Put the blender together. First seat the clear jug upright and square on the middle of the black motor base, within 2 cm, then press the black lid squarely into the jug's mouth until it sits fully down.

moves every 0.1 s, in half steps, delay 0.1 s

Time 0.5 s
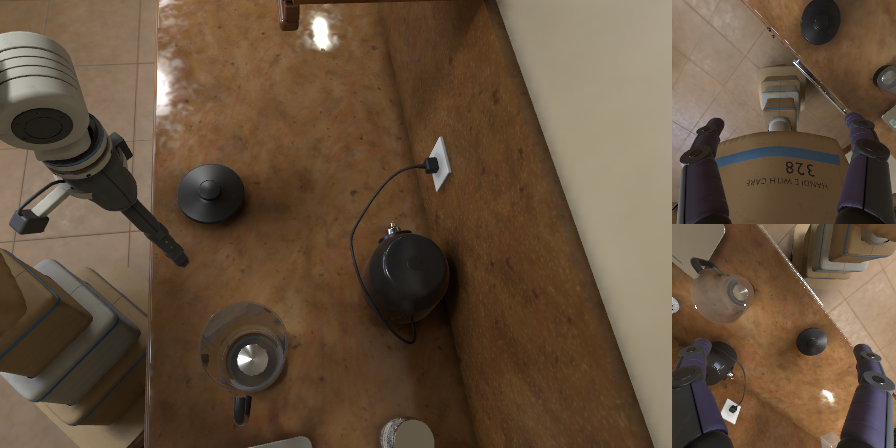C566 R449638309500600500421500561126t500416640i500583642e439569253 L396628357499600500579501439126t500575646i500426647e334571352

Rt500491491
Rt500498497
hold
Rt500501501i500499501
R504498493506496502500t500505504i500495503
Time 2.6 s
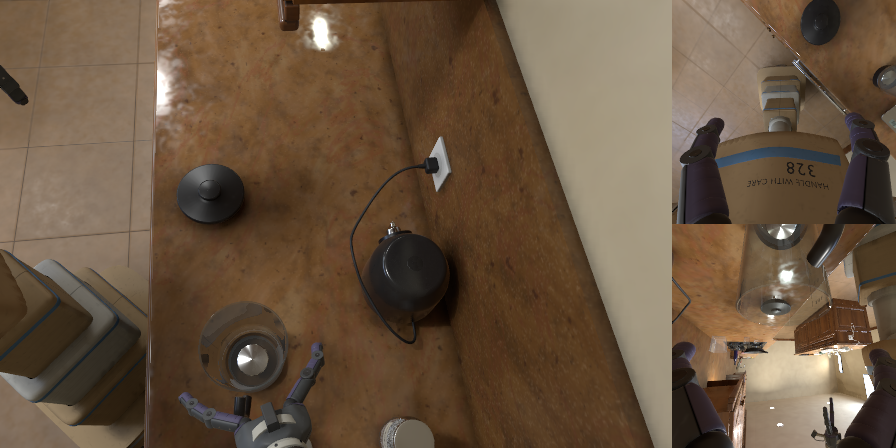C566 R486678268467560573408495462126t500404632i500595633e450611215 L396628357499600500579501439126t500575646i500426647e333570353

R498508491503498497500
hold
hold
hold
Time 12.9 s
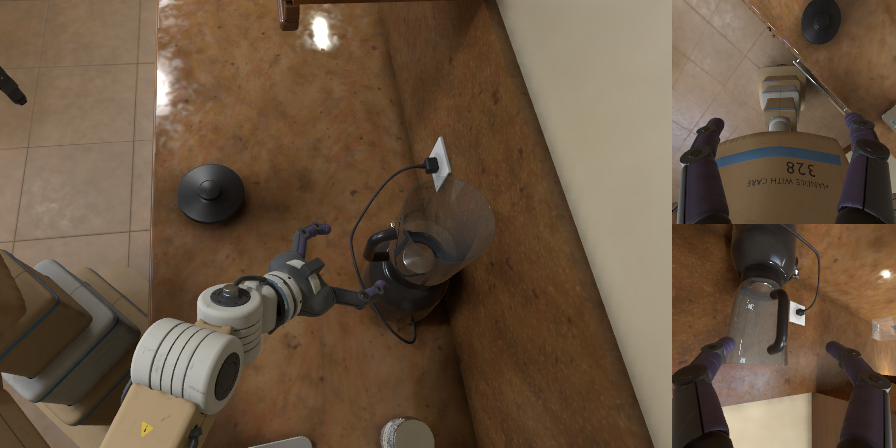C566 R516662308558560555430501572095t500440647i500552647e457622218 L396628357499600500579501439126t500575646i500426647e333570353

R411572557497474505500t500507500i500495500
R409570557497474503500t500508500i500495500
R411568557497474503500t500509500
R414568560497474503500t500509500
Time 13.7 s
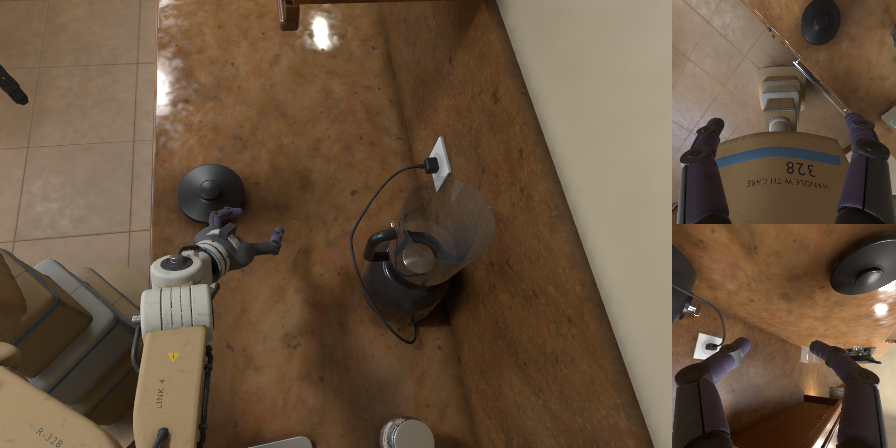C566 R481692333532565568409500542064t500455646i500536646e467635231 L396628357499600500579501439126t500575646i500426647e333570353

R420564568494466500500t500501500i500509501
R419566572493462502500t500501500
R426560570493462502500
R433554565494464500500e505546576
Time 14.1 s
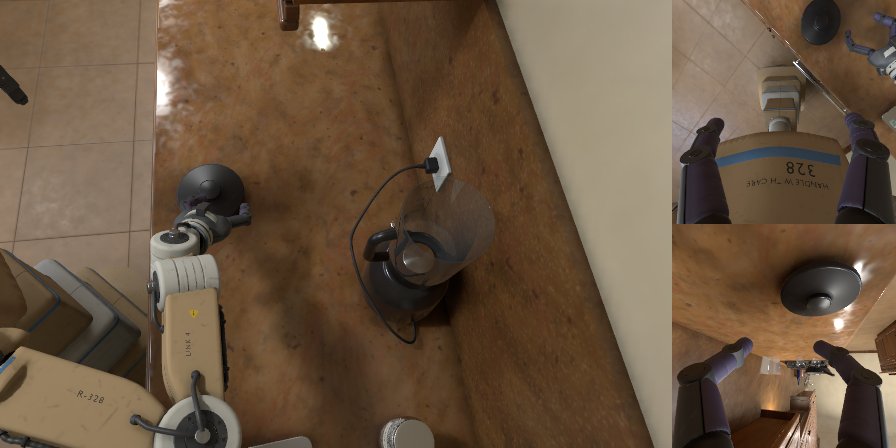C566 R463708348513569571402500518065t500458646i500540647e472650246 L396628357499600500579501439126t500575646i500426647e333570353

R447540552494472500500e502534563
R466524535496482499500e499522543
R481510518498490499500e498512522
hold
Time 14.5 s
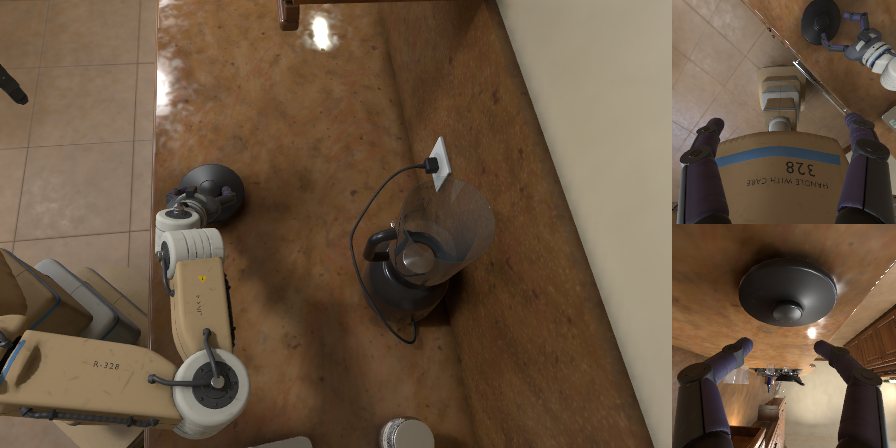C566 R451718360497572569400500495065t500458646i500541647e472658259 L396628357499600500579501439126t500575646i500426647e333570353

hold
hold
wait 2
R498498499
R500498500
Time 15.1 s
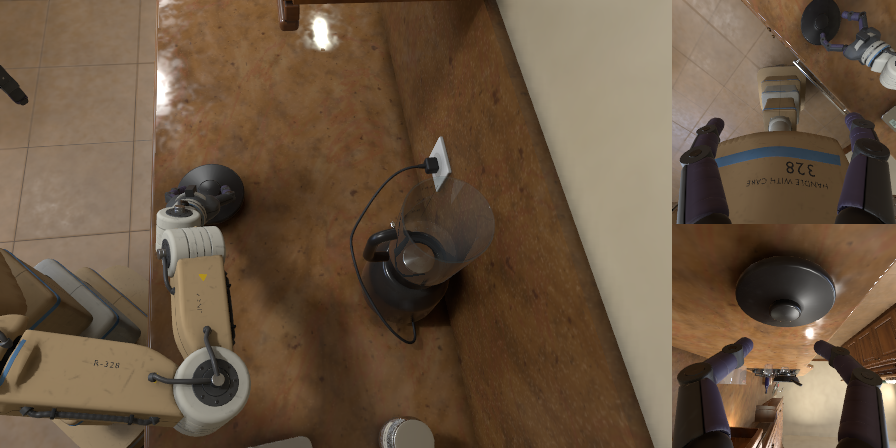C566 R451718360496572569400500495065t500458646i500541647e472659260 L396628357499600500579501439126t500575646i500426647e333570353

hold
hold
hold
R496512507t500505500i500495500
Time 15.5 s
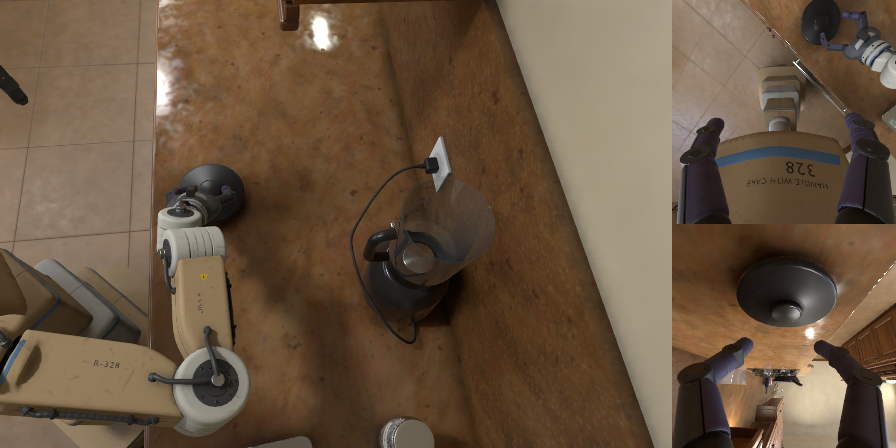C566 R452718361496572569400500495065t500458646i500541647e472659260 L396628357499600500579501439126t500575646i500426647e333570353

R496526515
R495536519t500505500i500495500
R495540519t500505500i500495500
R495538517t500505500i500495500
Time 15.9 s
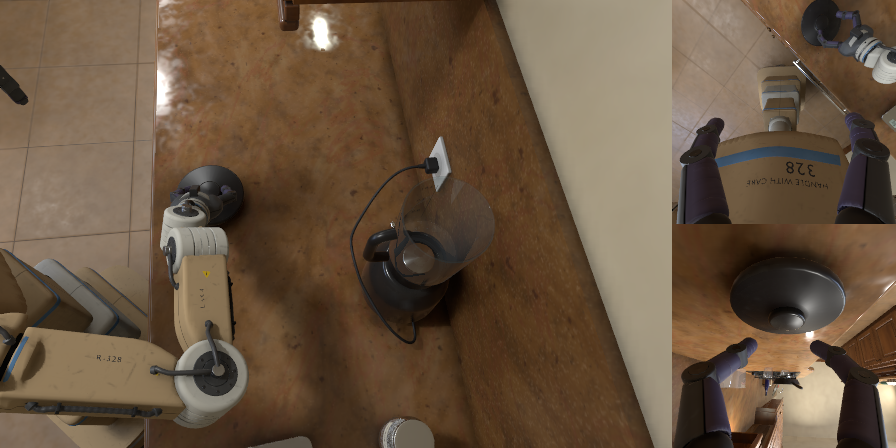C566 R451724363496572569400500495056t500463646i500536647e471662263 L396628357499600500579501439126t500575646i500426647e333570353

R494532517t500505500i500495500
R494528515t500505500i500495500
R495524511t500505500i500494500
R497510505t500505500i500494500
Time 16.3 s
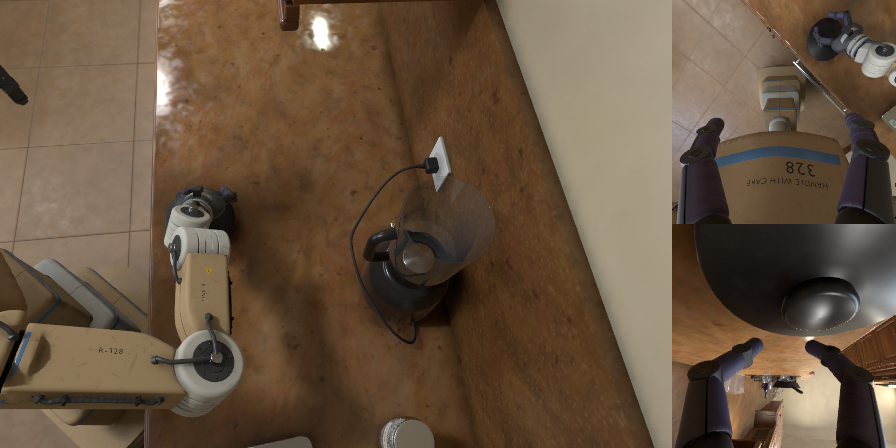C566 R451732367496572569400500495045t500469646i500531647e468667266 L396628357499600500579501439126t500575646i500426647e333570353

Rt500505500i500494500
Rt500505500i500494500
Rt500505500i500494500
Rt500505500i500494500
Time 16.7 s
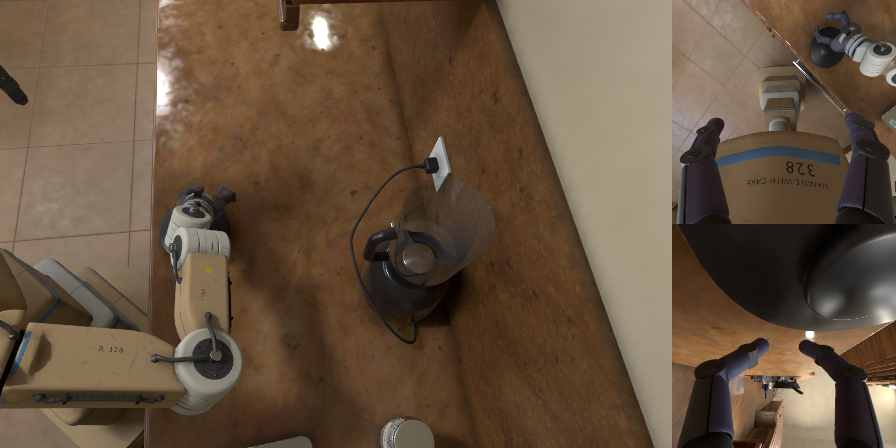C566 R451734368496572569400500495030t500476646i500523647e468668267 L396628357499600500579501439126t500575646i500426647e333570353

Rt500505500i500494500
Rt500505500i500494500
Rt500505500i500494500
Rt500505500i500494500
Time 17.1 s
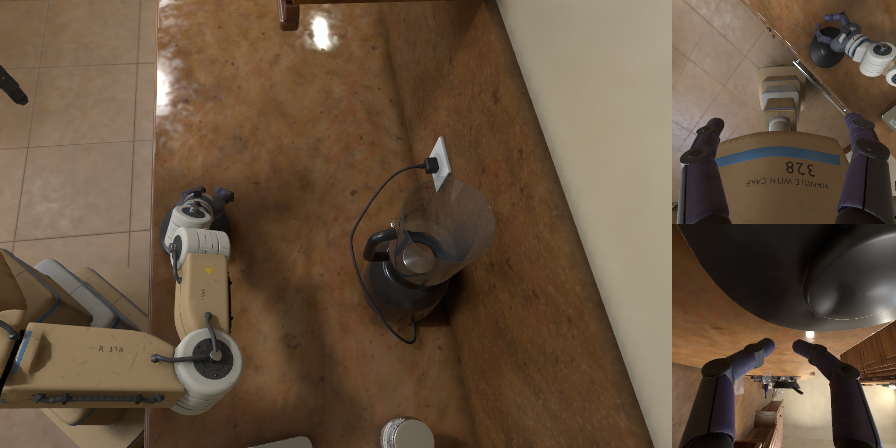C566 R451734368496572569400500495018t500482646i500517647e468668267 L396628357499600500579501439126t500575646i500426647e333570353

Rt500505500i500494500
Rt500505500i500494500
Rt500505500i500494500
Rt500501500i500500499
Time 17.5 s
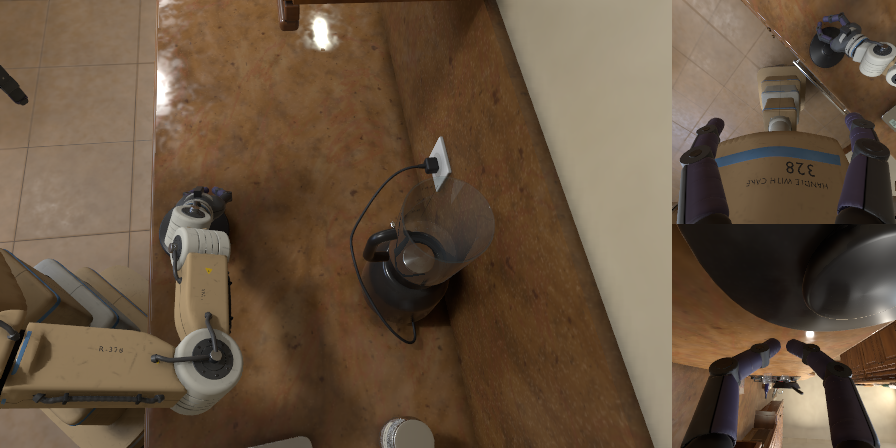C566 R451734368496572569400500495003t500489646i500509647e468668267 L396628357499600500579501439126t500575646i500426647e333570353

R496486493t500485500i500516499
R492470481t500474500i500529500
R492460469t500475500i500530500
R491454463t500482500
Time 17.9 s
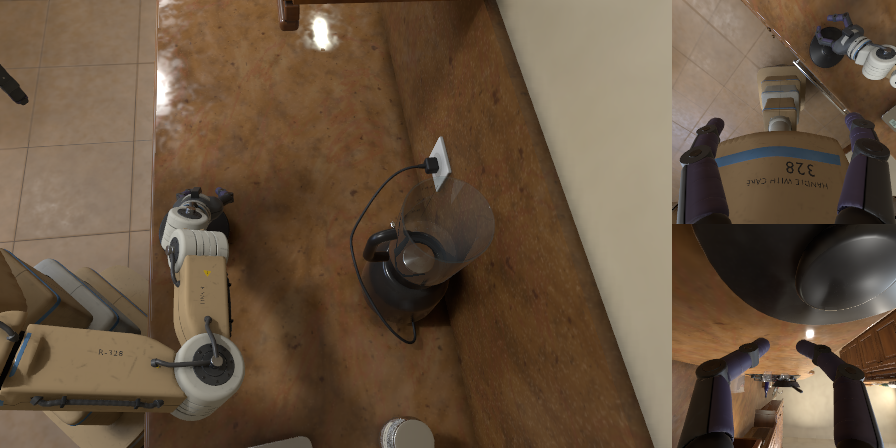C566 R450730365497572569400500495038t500471647i500526647e469667265 L396628357499600500579501439126t500575646i500426647e333570353

R491458456500498500500
R490466452500496500500
R487474447
R486480443500496500500
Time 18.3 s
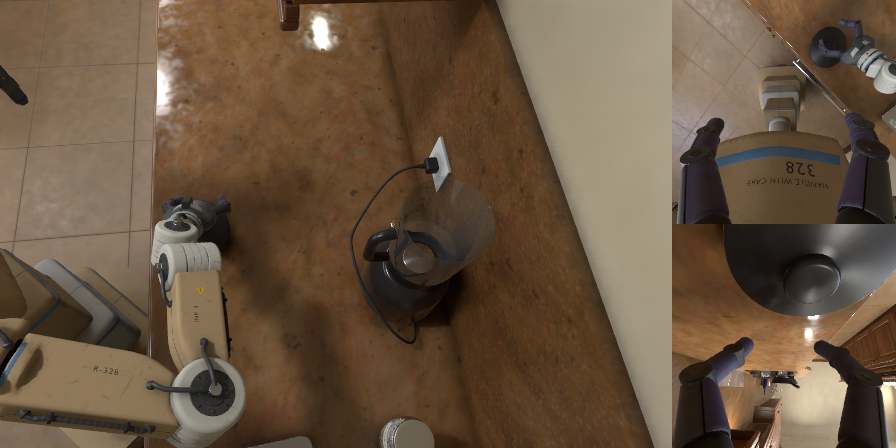C566 R449722355496572569400501494065t500459646i500541646e471661257 L396628357499600500579501439126t500575646i500426647e333570353

R488484441500494500500
R488484443499494502500
R487488447
R490490458500496500500
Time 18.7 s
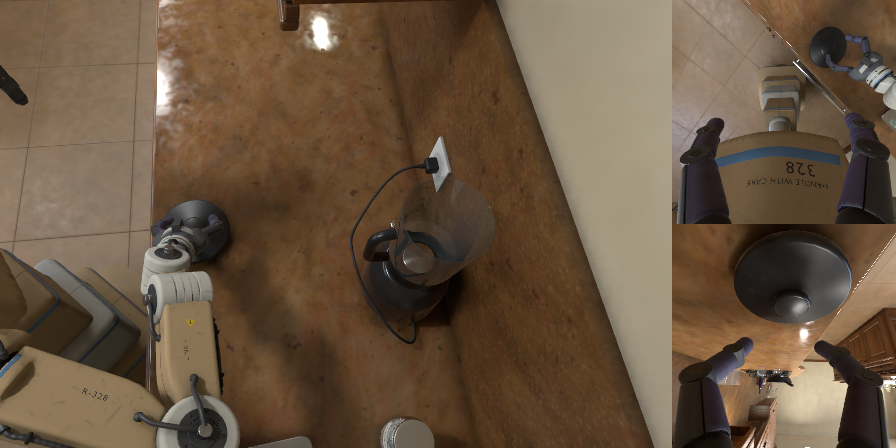C566 R447719343493572569400500490066t500459646i500541646e470654245 L396628357499600500579501439126t500575646i500426647e333570353

R492492473
R495494488
hold
hold
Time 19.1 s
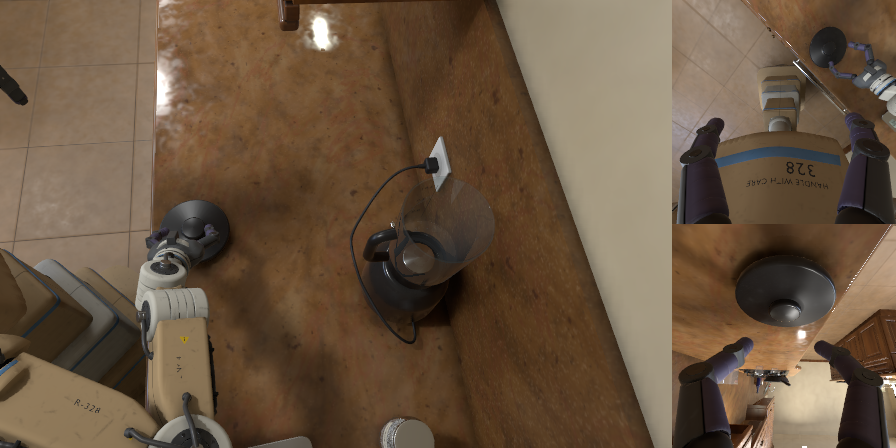C566 R446718338492572569401500489066t500459646i500541646e470650240 L396628357499600500579501439126t500575646i500426647e333570353

hold
R497512505t500505499i500495500
R495528513
R495538519t500505500i500495500
R495540519t500505500i500495500
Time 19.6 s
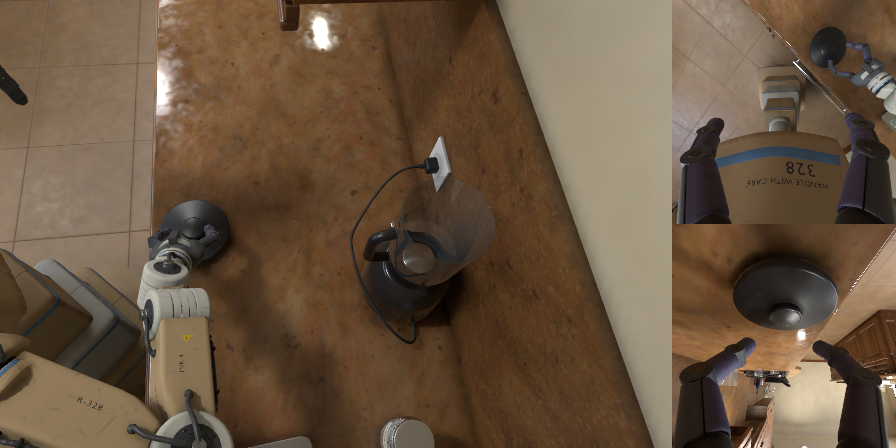C566 R445720339492572569401500489061t500461646i500539646e469653241 L396628357499600500579501439126t500575646i500426647e333570353

R495538517t500505500i500495500
R495534517t500505500i500495500e499524520
R494530515t500505500i500495500
R495522511t500505500i500495500
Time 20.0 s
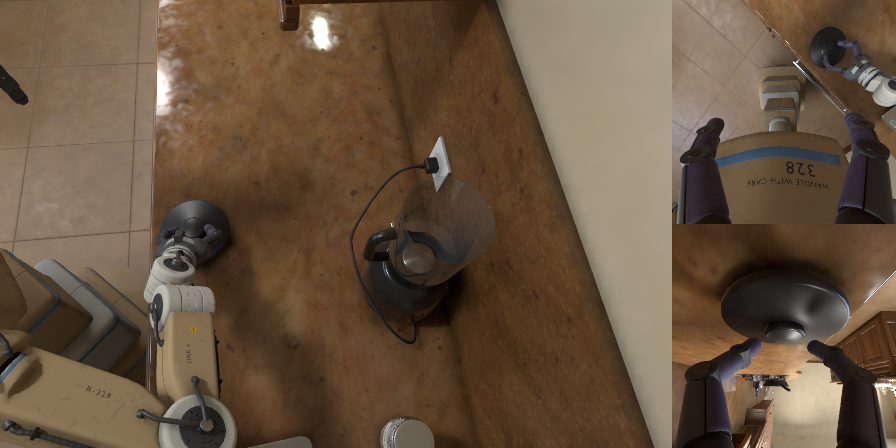C566 R445730344492572569401500489048t500468646i500533647e469660246 L396628357499600500579501439126t500575646i500426647e333570353

R497512505t500501500i500499500
Rt500510498i500485497
Rt500519494i500471491
Rt500525491i500463486
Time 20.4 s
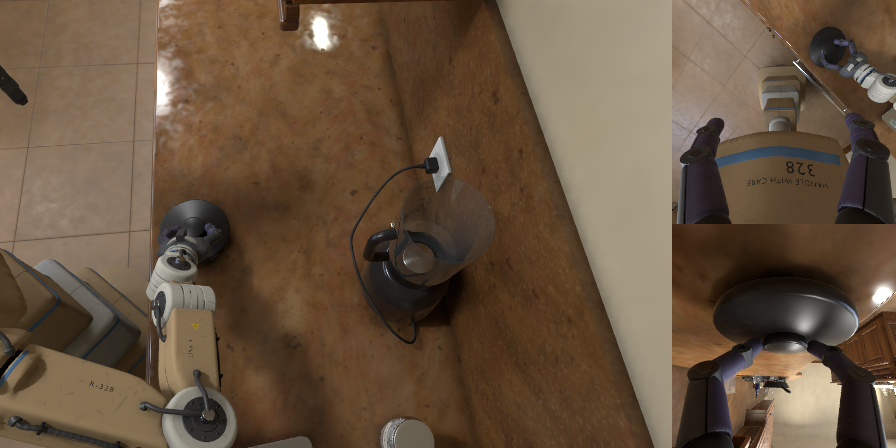C566 R445734345492572569401500489047t500469646i500532647e468662248 L396628357499600500579501439126t500575646i500426647e333571353

hold
hold
Rt500524492i500463486
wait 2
R504474499500502500500
R513448499
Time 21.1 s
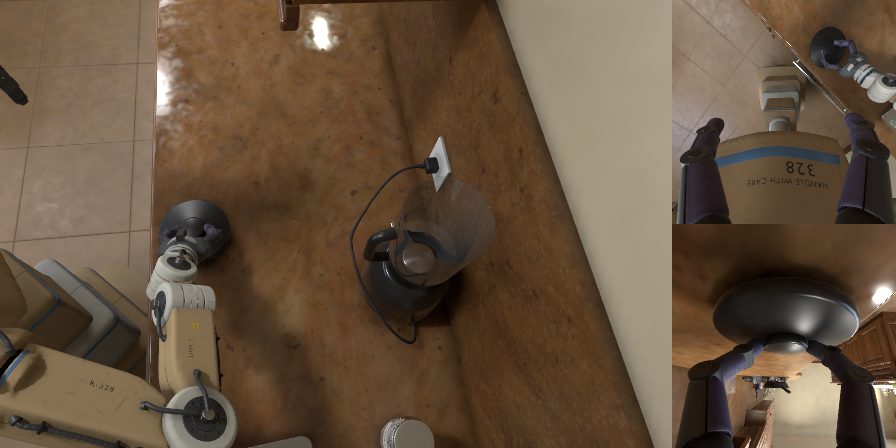C566 R445733345492573568401500489043t500471645i500531646e468662248 L396628357499600500579501439126t500575646i500426647e333571353

R524422502502508501500
R536406505500516500500
R546402508500522500500
R551400511500526500500
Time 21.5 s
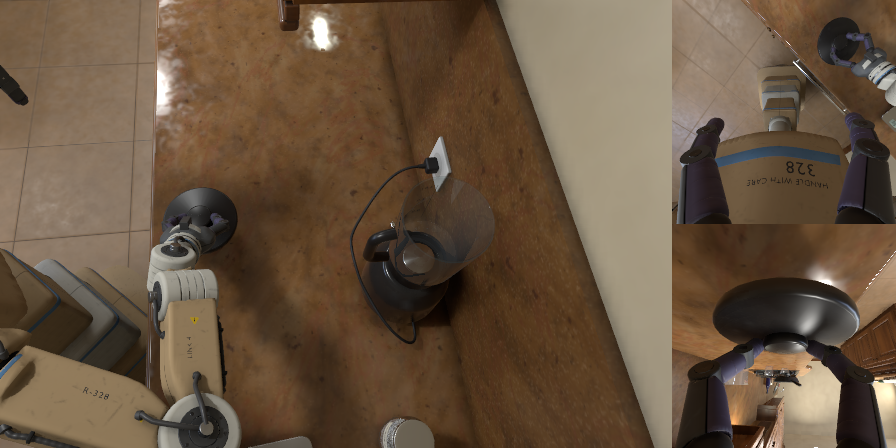C566 R452717346498572569400500498043t500471645i500531646e471654246 L396628357499600500579501439126t500575646i500426647e333571353

R552404514500528500500
R554404514500528500500
R552404516500528500500
R552402516498528499500
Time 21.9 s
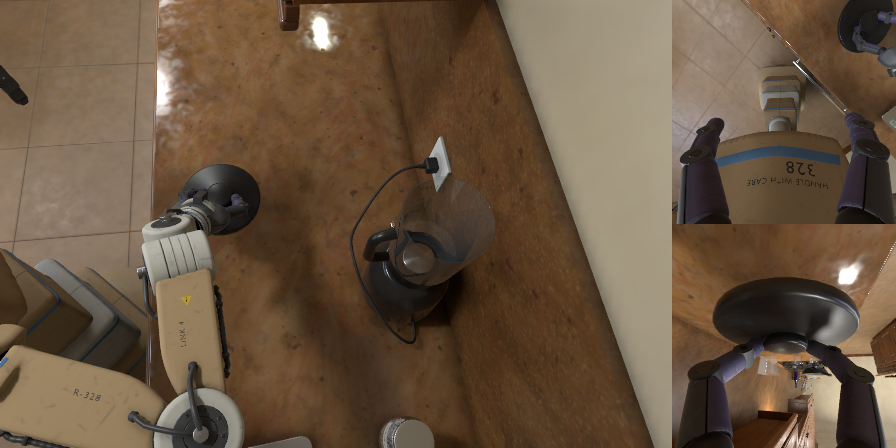C566 R463699348510572569401499516043t500471645i500531646e474646248 L396628357499600500579501439126t500575646i500426647e333571353

R552402514498528499500e514454551
R552404514498530499500e515440547
R554400516500530500500e509426546
R552402516501530498500e503426544
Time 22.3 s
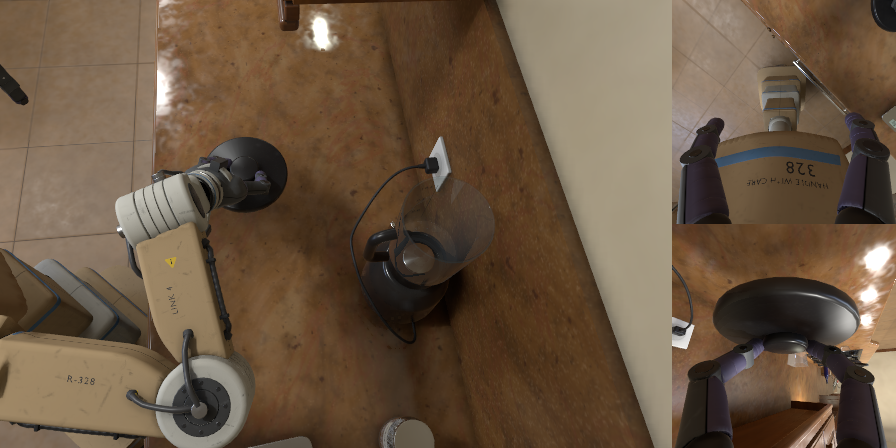C566 R476679351525572565407499536043t500471645i500531646e477635258 L396628357499600500579501439126t500575646i500426647e333570353

R552400514499530498500e498420541
R552404514498530499500e490416537
R555402512500530500500e482410528
R556404508501530498500e476412527
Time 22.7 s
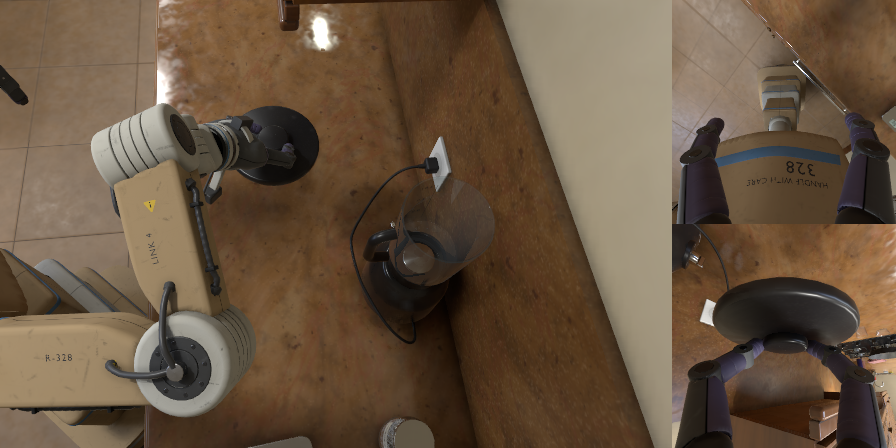C566 R488659354538572558417499555043t500471645i500531646e476618266 L396628357499600500579501439126t500575646i500426647e333571353

R563414496499530498500e474426520
R572424484501532498500e474436514
R578442469501530498500e477448502
R584460456501530498500e479458494
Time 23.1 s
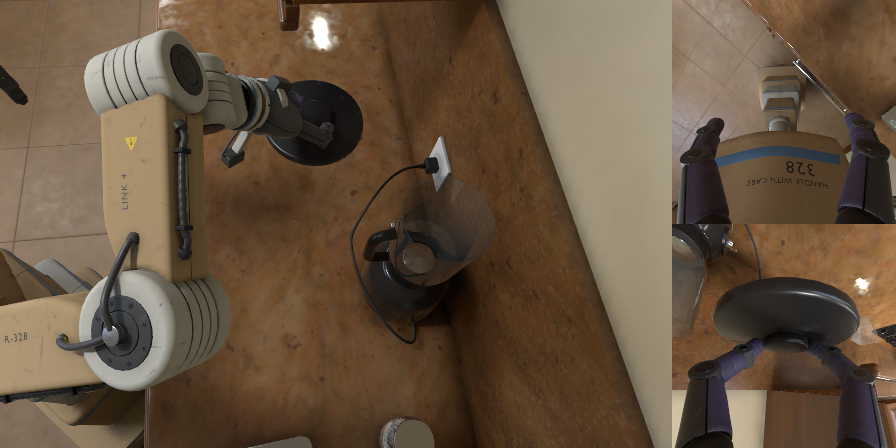C566 R506639352551572546434499575043t500471645i500531646e471601270 L396628357499600500579501439126t500575646i500426647e333571352

R584478445501528498500e485472486
R583490437501524498500e492486483
R584496433499522498500e500500485
R582502432499522498500
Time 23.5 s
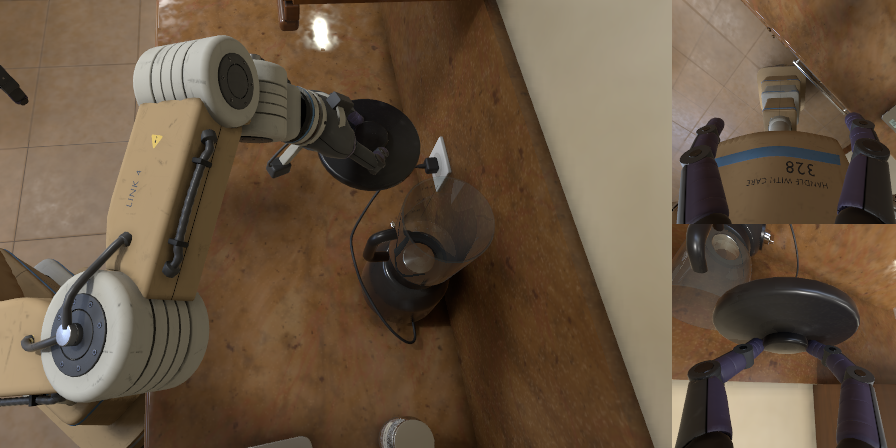C566 R525635339559573535449499586043t500471645i500531646e467595266 L396628357499600500579501439126t500575646i500426647e333571352

R581504434501524498500
R579506436499522498500
R572510444499518498500
R563518454499514498500
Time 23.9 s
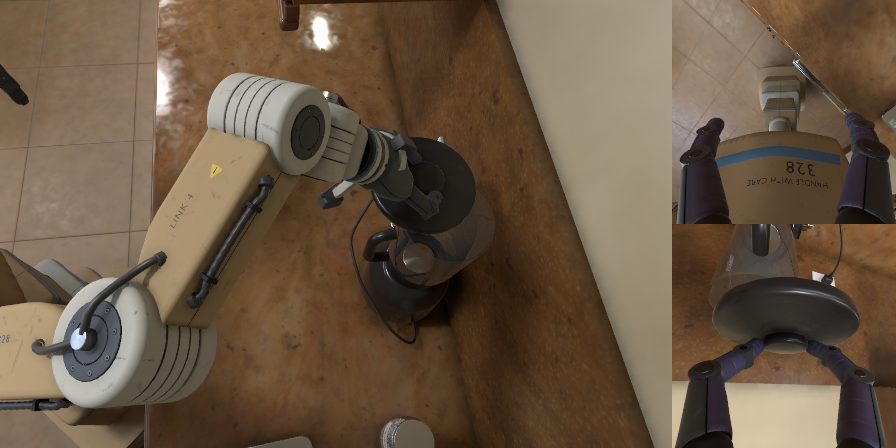C566 R541636326563573526462499593043t500471645i500531646e469597265 L396628357499600500579501439126t500575646i500426647e333570353

R547526471499508498500
R531526485501504498500
R514516493
hold
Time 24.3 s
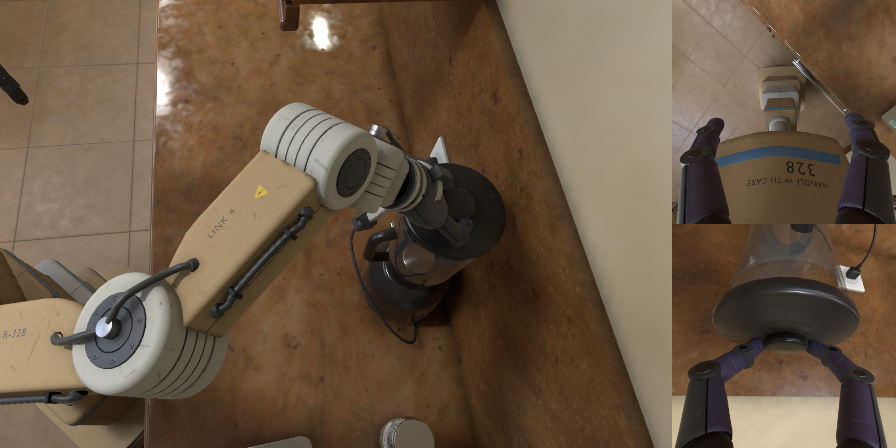C566 R553642319565572522469500595043t500471645i500531646e470600266 L396628357499600500579501439126t500575646i500426647e333570353

hold
hold
hold
hold
R494498498
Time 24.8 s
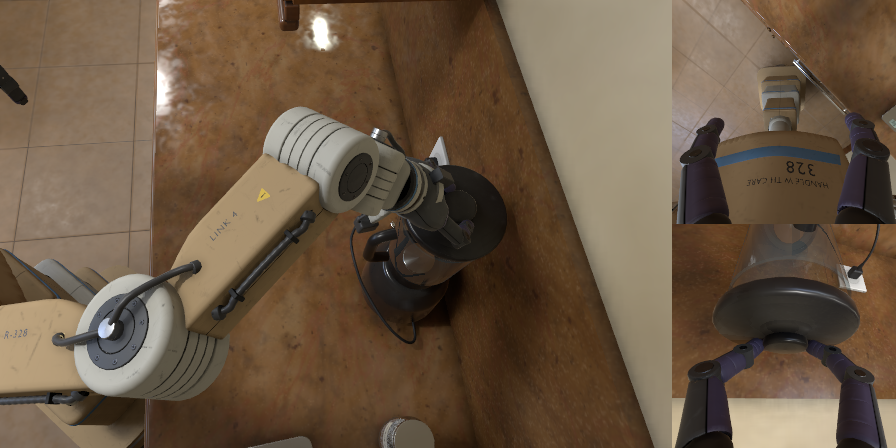C566 R554642319566572522469500595043t500471645i500531646e471601266 L396628357499600500579501439126t500575646i500426647e333570353

R492498500
hold
hold
hold
R496504499
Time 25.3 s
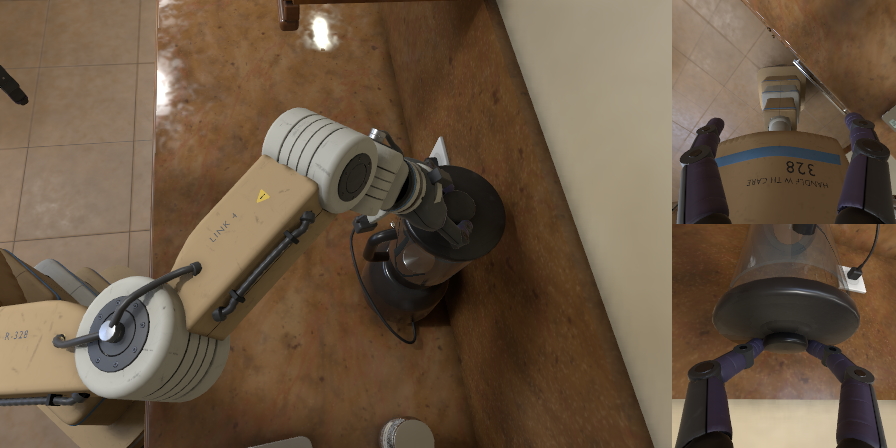C566 R553642319566572522469500595043t500471645i500531646e471601266 L396628357499600500579501439126t500575646i500426647e333570353

R496512499
R496514499
R496512499
R494512498
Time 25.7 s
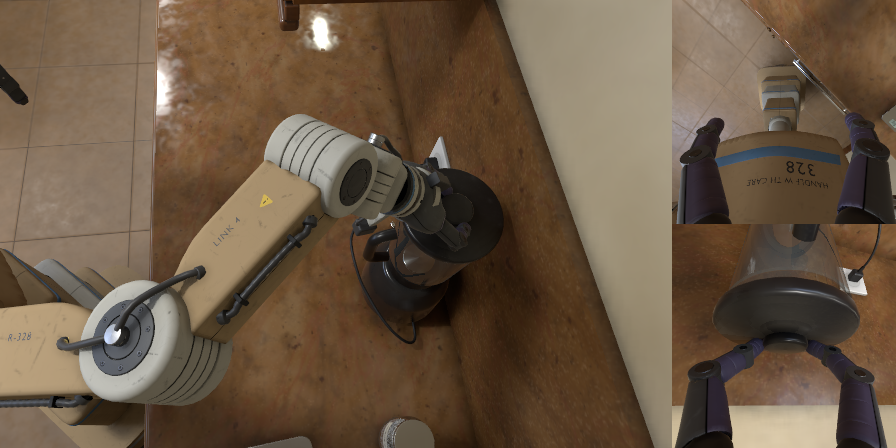C566 R553645319566572522469500595043t500471645i500531646e471602265 L396628357499600500579501439126t500575646i500426647e333570353

R494510498
R496510499
R496510499
R494506498
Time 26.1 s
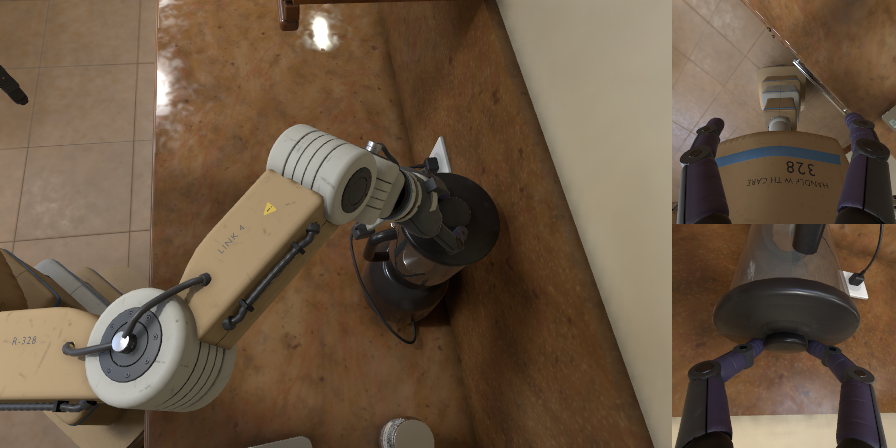C566 R553648319566572522469500595043t500471645i500531646e472604264 L396628357499600500579501439126t500575646i500426647e333570353

hold
hold
R496502499t500512497i500480495
R496500499t500501500i500499500
